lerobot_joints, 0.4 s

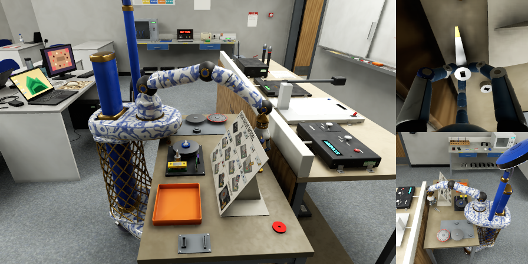R joints 5 67 -6 57 7 56 -159, 669 -83 833, 0 0 -100, -85 53 -1, 26, tips 0 -19 146, 19 11 146, -19 11 146. Torso joints 578. Base. Camera 507 -1165 1512, -13 87 -47, 99 15 0
{"j1.pos": 4.7, "j2.pos": 67.3, "j3.pos": -6.3, "j4.pos": 56.7, "j5.pos": 6.7, "j6.pos": 56.0, "j7.pos": -159.2, "grip.pos": 19, "thumb_x.pos": 0.0, "thumb_y.pos": -19.4, "thumb_z.pos": 145.9, "index_x.pos": 19.2, "index_y.pos": 11.3, "index_z.pos": 145.7, "middle_x.pos": -19.0, "middle_y.pos": 10.9, "middle_z.pos": 145.7, "t1.pos": 577.6, "forward.pos": 0.0, "left.pos": 0.0, "turn_left.pos": 0.0}

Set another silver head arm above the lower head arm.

{"j1.pos": 5.0, "j2.pos": 56.9, "j3.pos": -5.7, "j4.pos": 56.8, "j5.pos": 4.9, "j6.pos": 66.1, "j7.pos": -158.4, "grip.pos": 8, "thumb_x.pos": 0.0, "thumb_y.pos": -9.2, "thumb_z.pos": 141.5, "index_x.pos": 6.5, "index_y.pos": 3.8, "index_z.pos": 139.5, "middle_x.pos": -6.8, "middle_y.pos": 4.2, "middle_z.pos": 140.5, "t1.pos": 577.6, "forward.pos": 0.1, "left.pos": 0.1, "turn_left.pos": 0.0}
